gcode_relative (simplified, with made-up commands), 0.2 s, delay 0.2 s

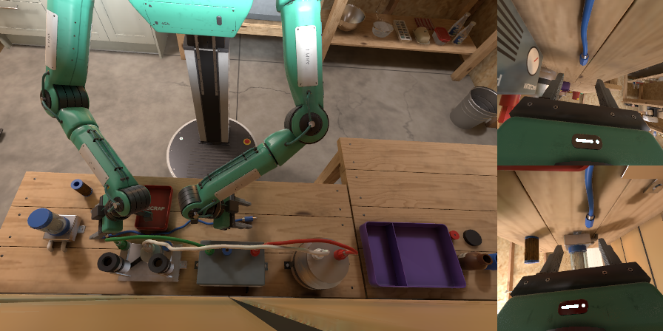R 610 -285 65, 15 -72 -68, 98 22 -1, 71. L 567 179 62, -4 76 -64, -100 -5 0, 64. Base. Camera 805 127 880, -45 6 -89, -1 100 7

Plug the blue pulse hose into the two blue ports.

T1 G91 G1 X0.6 Y-0.8 Z0.0 A-0.1 B-0.4 C-0.2 S70.6
